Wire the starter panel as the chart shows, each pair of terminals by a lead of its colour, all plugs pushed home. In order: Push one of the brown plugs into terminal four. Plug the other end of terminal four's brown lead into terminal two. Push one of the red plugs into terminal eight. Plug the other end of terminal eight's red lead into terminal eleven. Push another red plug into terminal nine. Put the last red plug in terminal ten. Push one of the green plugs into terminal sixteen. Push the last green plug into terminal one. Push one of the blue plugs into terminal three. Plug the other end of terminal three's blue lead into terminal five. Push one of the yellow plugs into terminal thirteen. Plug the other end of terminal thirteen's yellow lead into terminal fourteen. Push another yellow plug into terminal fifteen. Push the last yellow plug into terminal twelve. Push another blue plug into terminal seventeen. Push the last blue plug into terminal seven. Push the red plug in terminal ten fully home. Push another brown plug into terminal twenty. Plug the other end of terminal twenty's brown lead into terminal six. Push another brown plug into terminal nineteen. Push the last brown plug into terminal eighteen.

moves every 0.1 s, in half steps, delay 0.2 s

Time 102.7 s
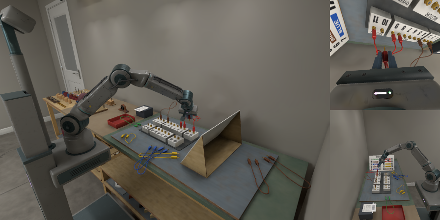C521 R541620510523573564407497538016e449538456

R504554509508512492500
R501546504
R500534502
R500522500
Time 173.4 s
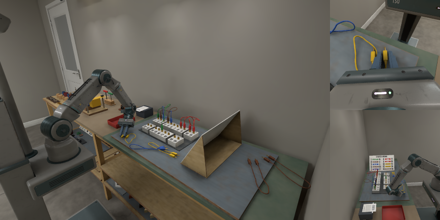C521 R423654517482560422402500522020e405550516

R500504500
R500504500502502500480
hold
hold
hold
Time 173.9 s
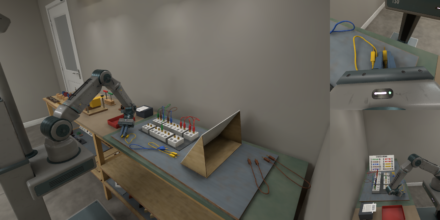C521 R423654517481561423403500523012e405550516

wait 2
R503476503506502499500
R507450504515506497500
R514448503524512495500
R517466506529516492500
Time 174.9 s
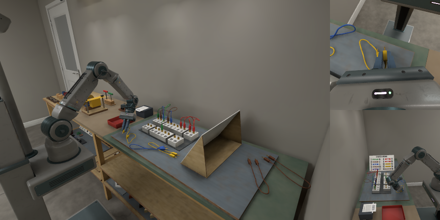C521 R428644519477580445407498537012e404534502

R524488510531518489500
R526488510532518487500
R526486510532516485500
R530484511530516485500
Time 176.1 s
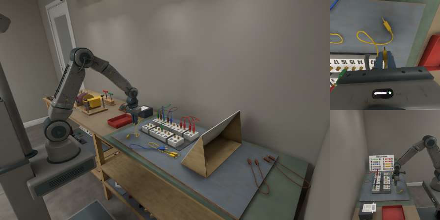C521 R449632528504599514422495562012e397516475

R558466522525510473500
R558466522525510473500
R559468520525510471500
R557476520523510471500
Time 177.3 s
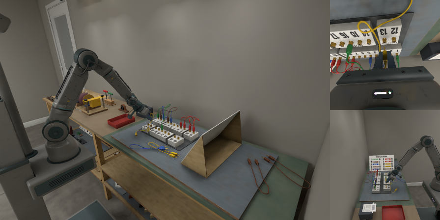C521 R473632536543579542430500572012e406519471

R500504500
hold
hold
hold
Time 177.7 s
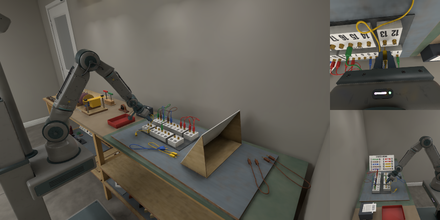C521 R473634536543579542430500572012e407519471

hold
R500500500
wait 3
R500506502
R501510502
R501512502
R500510500
R500510500
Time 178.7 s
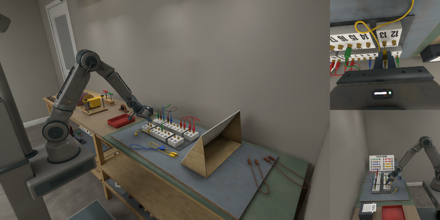C521 R473635537543580542430500572012e408520472

R500510500
R500508500
hold
hold
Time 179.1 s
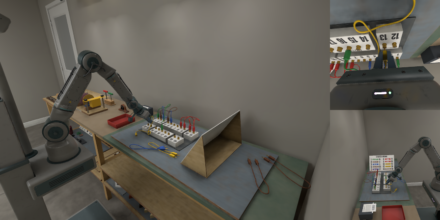C521 R473637537544579542430500572012e409521472

R500514502
R500522502
R500528502
R500528502
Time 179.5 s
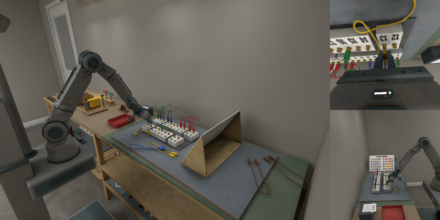C521 R473639537544579542430500572012e410522473

R500530502
R500526502
hold
R498522501
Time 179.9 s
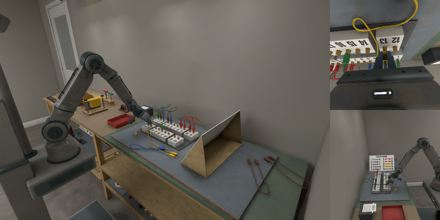C521 R473640537545578543430500572012e412523473

R498510501
R498498501
R498494501
hold
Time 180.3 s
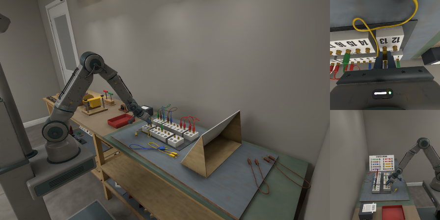C521 R473640537544579543430500572012e411522473

hold
R498494500500498500510
R498494500500498500505
hold
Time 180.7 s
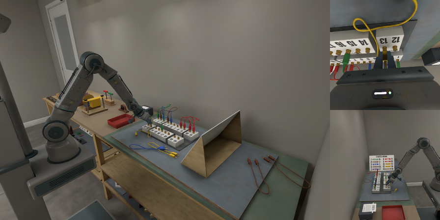C521 R473640537543580542430500572013e411522473

R500500500
hold
hold
hold
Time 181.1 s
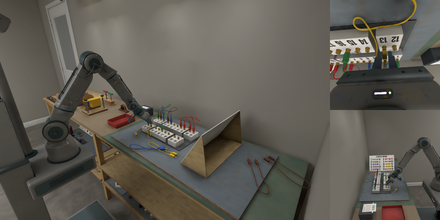C521 R473639537543580542430500571017e411522473

R485474486497500503500
R471454475494496509500
R464464471488492518500
R469492476482488524500
R473508485476486525500
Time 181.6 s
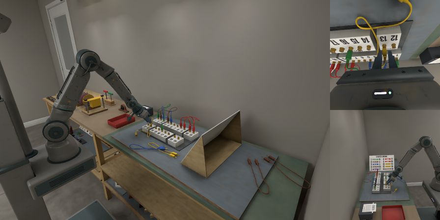C521 R469633533539583541428499570017e404517469

R472512489472488524500
R473514493470488522500
R476514496469488517503
R478514497468486515500
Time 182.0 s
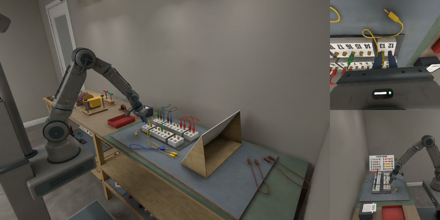C521 R463635530520594527423498563017e402518475

R478514499468484513500
R480512499471482511500
R481512502472478512504
R481510502472476512500
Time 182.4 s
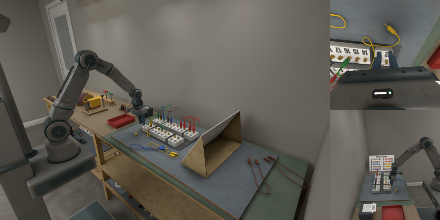C521 R458638530508599506416503554020e403521483

R483512502472476512500
R483512502475474510500
R483510502475474510503
R483510502475474508500
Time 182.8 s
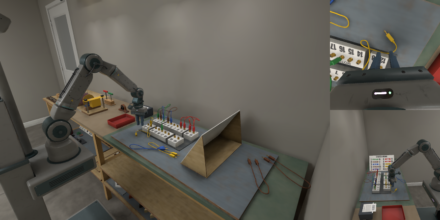C521 R454640530500599487407505538024e405527490

R485510503473474508500
R487510503474472506500
R487510501474474506500
R487508501474474504500
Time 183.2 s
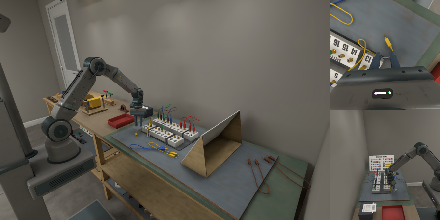C521 R451642530499595468402505518027e406532498

R489508502474474504500
R489508502475472502500
R489510504473472500500
R489508504473472500500
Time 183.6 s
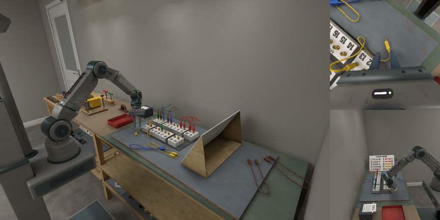C521 R448644531504587451400503497027e404538506

R491508504474474498500
R493506502476476496500
R493506504478478497500
R493504502482482498500
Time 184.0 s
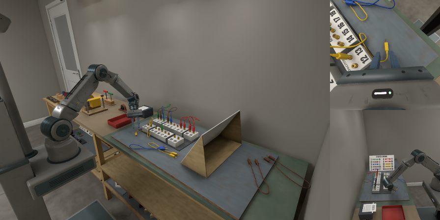C521 R446646531516576437403501477027e400543513

R496504501488488497500
R498502501494492499500
R500502500496494499500
R500500500
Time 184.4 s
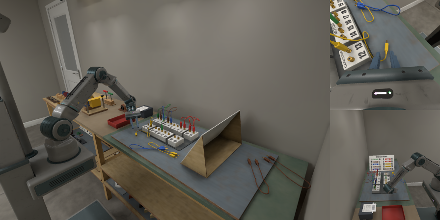C521 R445647532525568432406500466027e398546517

R498500500498498500500
hold
hold
hold
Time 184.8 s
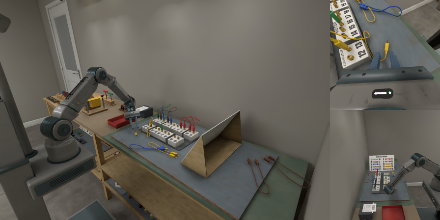C521 R444647532527567431407500463027e397546517

R504508484500510500500
R506516468498518500500
R509522461498522500500
R507524461500520500500
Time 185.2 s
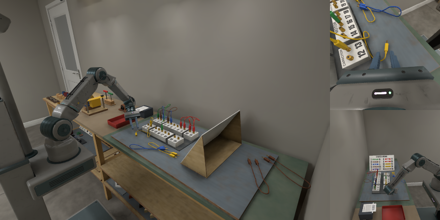C521 R445648530524567430405500468027e399547517

R506522466500512500500
R505520472500506500500
R503516486
R501512494
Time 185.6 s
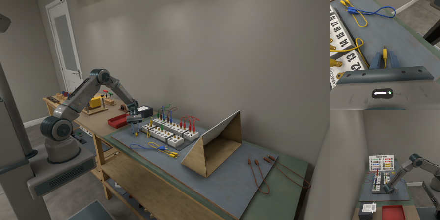C521 R446653522516566427402500479027e403549516

R500506500
R498504500
hold
hold
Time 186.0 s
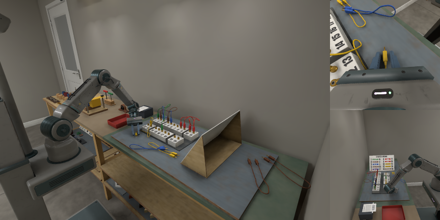C521 R447655521515566427402500479027e403550517

R500504500500498500473
hold
hold
hold
hold
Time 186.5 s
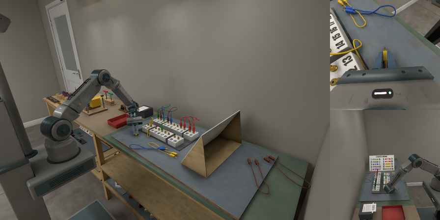C521 R447655521516566427402500479012e403550517

hold
R502474499506506501500
R504446499510510502500
R509438496518518502500
R513454497522524501500
R516468500525528500500
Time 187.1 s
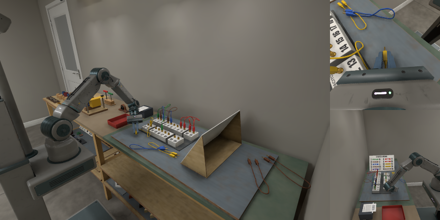C521 R447647521512570429401500484012e403543511

R516474500525528500500
R516476500525528498500
R516478500526528496500
R516478500526528496500
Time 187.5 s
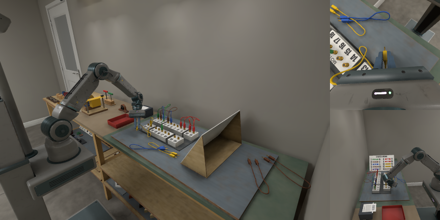C521 R451641521499582442400501504012e406536502

R516476500526528494500
R518476500525528492500
R520476501523528491500
R520478501523528489500
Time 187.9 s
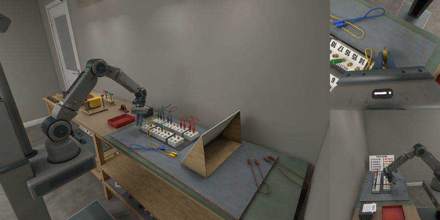C521 R454635521492591460403503525012e407530494

R521476499523528489500
R520476501524526487500
R524478502524526485500
R526478502525526483500
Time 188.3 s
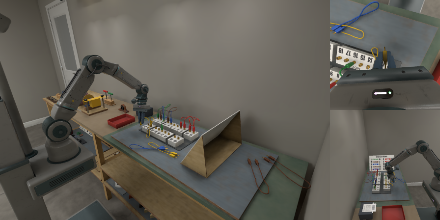C521 R459630521493597477411504545012e405525487

R527478500523524483500
R526478502523522481500
R528480505526520479500
R530482505526518477500
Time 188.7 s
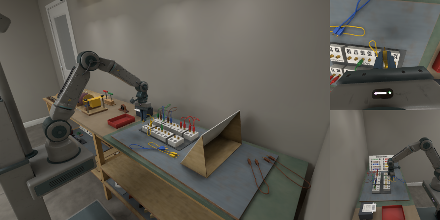C521 R464626521502600495421505561012e401519480

R532484506526514477500
R531486507526510475500
R531488509528506476500
R530492511529502474500
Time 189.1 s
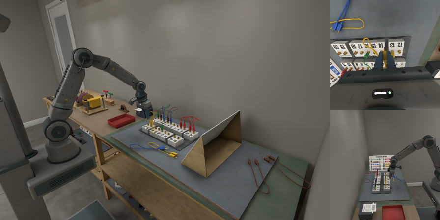C521 R471622523519597513430504571012e398516474

R532496512529500474500
R532502512529498474500
R530510511526496475500
R525528508524496479500
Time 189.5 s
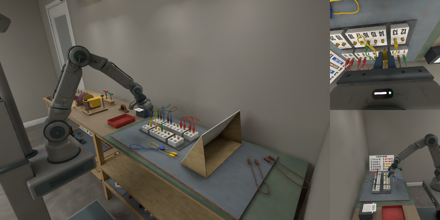C521 R477621525536587532432501573012e399514467

R519542507518498484500
R511544505511498490500
R503540503
R500528502
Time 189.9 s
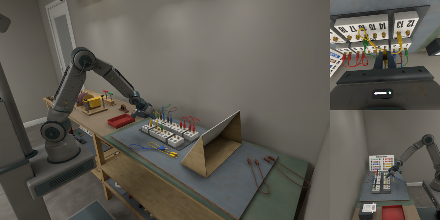C521 R482627527547576545430500572012e412519457

R498520500
R498514500
R500508500
R500504500
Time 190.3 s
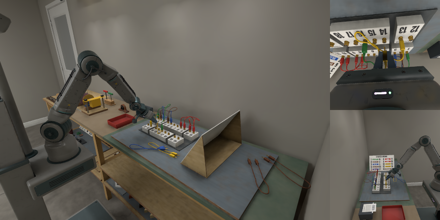C521 R482633527547575546430500571012e416522456

R500504500
hold
hold
hold
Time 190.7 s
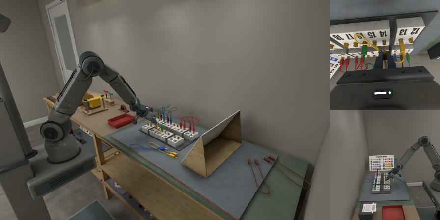C521 R482634527547575546430500571012e417523457

R502504500
R501510502
R501512502
R500510500
R500510498
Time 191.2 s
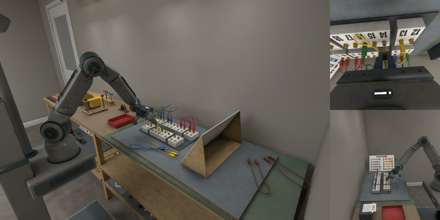C521 R483635527547575546430500571012e418524457

R500512500
R500510500
hold
hold
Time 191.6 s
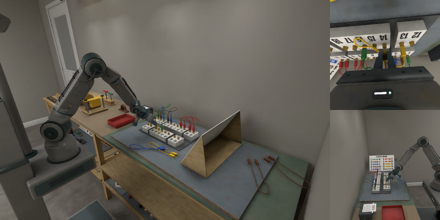C521 R483637527547575546430500571012e420525457

R500514502
R500522502
R500528502
R500528502
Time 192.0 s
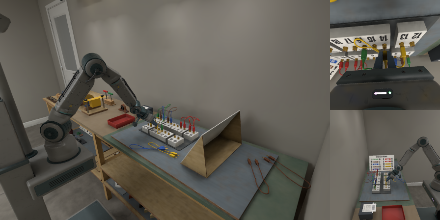C521 R483639527547575546430500571012e421526457

R500530502
R500526500
hold
R498524501
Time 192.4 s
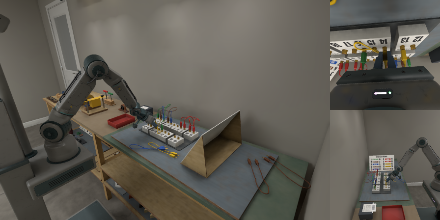C521 R483640527549574547430501572012e423527456

R498512501
R500500500
R500496500
hold
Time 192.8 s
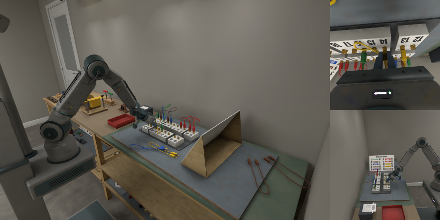C521 R483640527548574547430500572012e422526457

hold
R498496501500500500510
R498496501500500500505
hold
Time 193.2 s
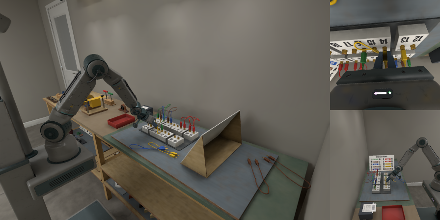C521 R483640527547575546430500571014e421526458

hold
hold
hold
R487468485500498500500
